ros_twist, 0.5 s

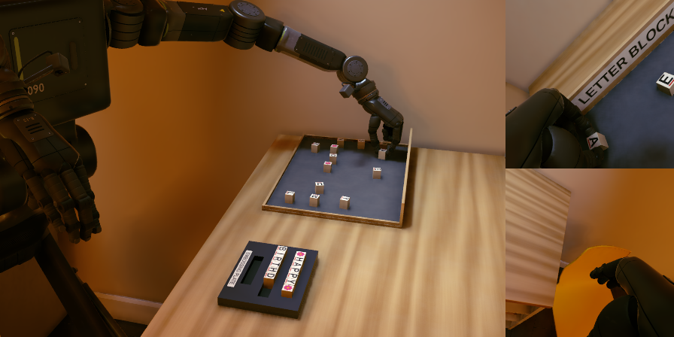R 413 -249 245, 0 0 -100, 100 0 0, 96, tips 15 -12 123, 21 106 124, 4 106 125, -13 107 122, -28 104 102. L 448 703 31, 0 0 -100, -98 -18 0, 5, tips 15 -32 124, 16 -59 125, 6 -44 71, -10 -41 63, -21 -40 57. Base. Camera 1027 -663 619, -54 74 -41, 81 59 0

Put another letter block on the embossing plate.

right_twist: {linear: {x: 0.000, y: -0.001, z: 0.000}, angular: {x: 0.00, y: 0.00, z: 0.00}}
right_gripper: {position: 0.096}
right_thumb: {thumb_x: 0.000, thumb_y: 0.000, thumb_z: 0.000}
right_index: {index_x: 0.000, index_y: 0.000, index_z: 0.000}
right_middle: {middle_x: 0.000, middle_y: 0.000, middle_z: 0.000}
right_ring: {ring_x: 0.000, ring_y: 0.000, ring_z: 0.000}
right_little: {little_x: 0.000, little_y: 0.000, little_z: 0.000}
left_twist: {linear: {x: 0.000, y: 0.001, z: 0.003}, angular: {x: -0.01, y: 0.01, z: 0.65}}
left_gripper: {position: 0.000}
left_thumb: {thumb_x: 0.000, thumb_y: 0.000, thumb_z: 0.000}
left_index: {index_x: 0.000, index_y: 0.000, index_z: 0.000}
left_middle: {middle_x: 0.000, middle_y: 0.000, middle_z: -0.007}
left_ring: {ring_x: 0.000, ring_y: -0.002, ring_z: -0.006}
left_little: {little_x: -0.001, little_y: 0.000, little_z: -0.006}
cmd_vel: {linear: {x: 0.000, y: 0.000}, angular: {z: 0.000}}
